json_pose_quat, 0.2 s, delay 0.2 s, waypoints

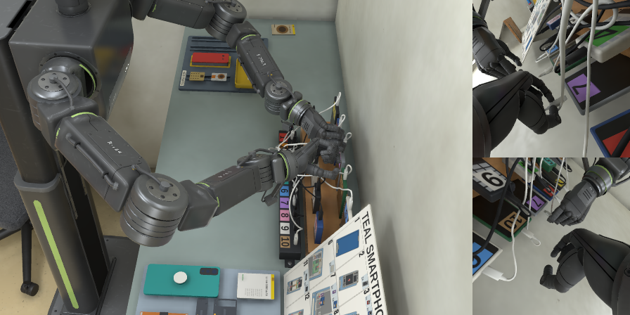R 632 -125 234, 98 -12 -14, 12 99 0, 9, tips 14 24 90, 15 55 91, 5 36 63, -8 34 56, -18 33 50. L 654 -1 191, 98 0 -20, -2 100 -6, 1, tips 14 -28 91, 16 -47 93, 6 -38 53, -8 -36 47, -19 -35 43. Base. Camera 492 -991 1109, -7 70 -71, 99 11 0
{"right": {"position": [0.632, -0.125, 0.234], "rotation": [0.655, 0.044, 0.753, -0.040], "gripper": 0.009, "thumb": [0.014, 0.024, 0.090], "index": [0.015, 0.055, 0.091], "middle": [0.005, 0.036, 0.063], "ring": [-0.008, 0.034, 0.056], "little": [-0.018, 0.033, 0.050]}, "left": {"position": [0.654, -0.001, 0.191], "rotation": [0.630, -0.024, 0.776, -0.017], "gripper": 0.001, "thumb": [0.014, -0.028, 0.091], "index": [0.016, -0.047, 0.093], "middle": [0.006, -0.038, 0.053], "ring": [-0.008, -0.036, 0.047], "little": [-0.019, -0.035, 0.043]}, "base": [0.000, 0.000, 0.000]}

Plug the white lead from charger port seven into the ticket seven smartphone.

{"right": {"rotation": [0.653, 0.043, 0.755, -0.040], "thumb": [0.014, 0.024, 0.091], "index": [0.014, 0.055, 0.092], "middle": [0.005, 0.037, 0.062], "ring": [-0.008, 0.034, 0.055], "little": [-0.018, 0.033, 0.049]}, "left": {"position": [0.654, -0.002, 0.189], "rotation": [0.636, -0.022, 0.771, -0.017], "thumb": [0.015, -0.035, 0.087], "index": [0.017, -0.040, 0.089], "little": [-0.018, -0.035, 0.043]}, "base": [0.000, 0.001, 0.000]}
